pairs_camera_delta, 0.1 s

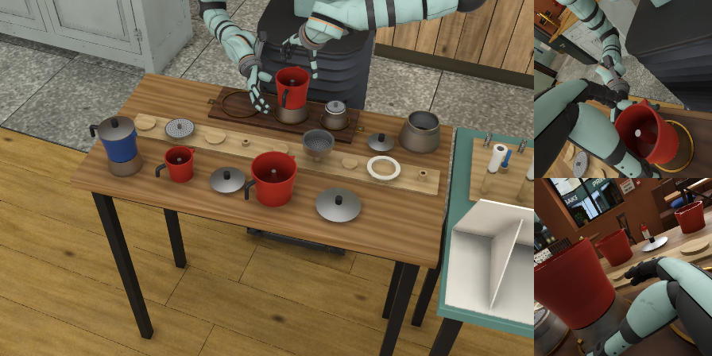R 30 -209 1489, 83 54 -14, -51 63 -58, 81, tips 12 -15 101, 18 93 102, 3 93 103. L 81 -269 1390, 1 69 72, 59 58 -56, 81, tips 13 13 102, 18 -91 103, 3 -92 104. Base. Camera 1788, -1 -69 -73

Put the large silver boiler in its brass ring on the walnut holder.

R: position x=-23 y=-19 z=+0 rotation rx=-0.2 ry=-3.0 rz=+0.7 thumb thumb_x=+0 thumb_y=+0 thumb_z=+0 index index_x=+0 index_y=+1 index_z=+0 middle middle_x=+0 middle_y=+0 middle_z=+0 | L: position x=+48 y=+6 z=-13 rotation rx=-0.1 ry=-6.2 rz=-6.5 thumb thumb_x=+0 thumb_y=-3 thumb_z=+1 index index_x=+0 index_y=+3 index_z=+1 middle middle_x=+0 middle_y=+1 middle_z=+0 | base forward=+0 left=+0 turn_left=+0.0
